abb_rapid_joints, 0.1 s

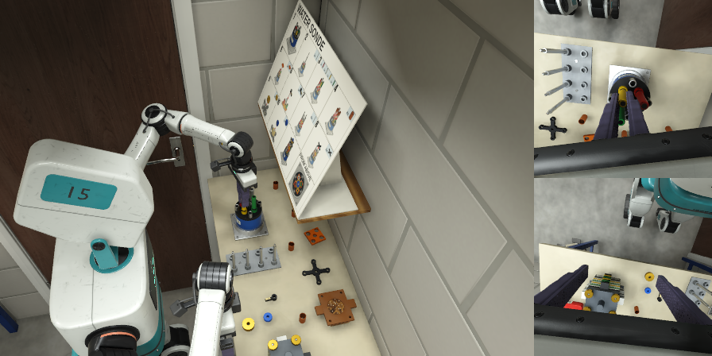R joints 139 52 -100 124 -49 97 -108, 295 -195 262, 0 0 -100, 0 100 0, 128. L joints 122 56 -112 102 -72 90 -124, 447 294 160, 0 0 -100, -22 98 0, 14. Torso joints 341. Base. Camera 280 -642 1254, 18 67 -72, 97 -25 1
T_ROB_R: MoveAbsJ [139.1,51.6,-100.3,123.7,-49.2,97.2,-108.0], vmax, fine, tool0;
T_ROB_R: g_MoveTo 128.0;
T_ROB_L: MoveAbsJ [121.7,55.6,-112.4,102.4,-72.2,90.5,-123.9], vmax, fine, tool0;
T_ROB_L: g_MoveTo 14.4;
Set_torso [340.8];
Set_base [0.0,0.0,0.0];

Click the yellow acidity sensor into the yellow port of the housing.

T_ROB_R: MoveAbsJ [138.8,51.3,-100.5,123.3,-49.4,97.1,-108.2], vmax, fine, tool0;
T_ROB_L: MoveAbsJ [121.3,55.5,-114.5,102.9,-72.8,88.0,-124.1], vmax, fine, tool0;
T_ROB_L: g_MoveTo 0.0;
